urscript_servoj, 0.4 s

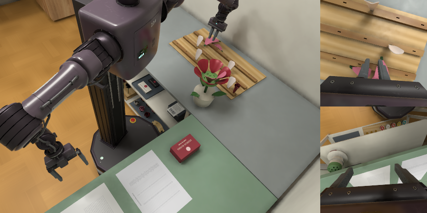R joints -42 102 -81 118 59 -10 105, 70 -449 829, 42 0 -91, 42 89 19, 110. L joints 60 83 -110 39 -64 42 129, 203 712 851, -6 -23 -97, -98 21 1, 21. Torso joints 789. Base. Camera 510 -612 1822, -25 54 -81, 85 52 8
servoj([-0.7298, 1.7740, -1.4091, 2.0568, 1.0316, -0.1802, 1.8263]) # right
rq_move(0) # right
servoj([1.0520, 1.4409, -1.9163, 0.6795, -1.1128, 0.7372, 2.2506]) # left
rq_move(206) # left
set_torso([0.789])
set_base([0.000, 0.000, 0.0000])

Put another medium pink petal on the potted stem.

servoj([-0.7334, 1.7901, -1.4159, 2.0705, 1.0416, -0.1778, 1.8271]) # right
servoj([0.9547, 1.4640, -2.0484, 0.7671, -0.7682, 0.7922, 2.5370]) # left
set_torso([0.784])
set_base([0.000, 0.000, -0.0002])
